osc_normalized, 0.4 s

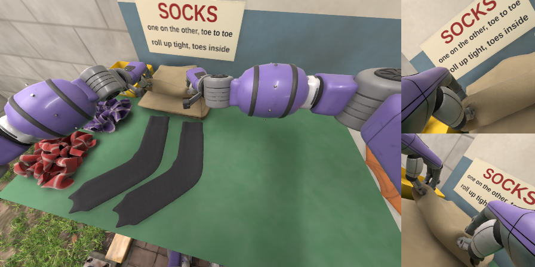R 616 34 903, 44 17 -88, 83 31 47, 0, tips 26 46 121, 22 62 127, 5 54 124, -13 50 121. L 658 207 904, 46 -8 -88, -87 14 -47, 1, tips 17 -44 121, 16 -61 125, 4 -59 125, -13 -56 122. Base. Head 0 55. Camera 177 0 1236, 57 0 -82, 0 -100 0

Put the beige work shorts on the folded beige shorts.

[-0.104, 0.025, -0.114, -0.024, 0.048, -0.001, 1.00, 0.000, 0.000, 0.000, 0.000, 0.000, 0.000, 0.000, 0.000, 0.000, 0.000, 0.000, 0.000, -0.111, 0.025, -0.114, 0.012, 0.058, -0.001, 1.00, 0.000, 0.000, 0.000, 0.000, 0.000, 0.000, 0.000, 0.000, 0.000, 0.000, 0.000, 0.000, 0.000, 0.000, 0.000, 0.000, 0.000]
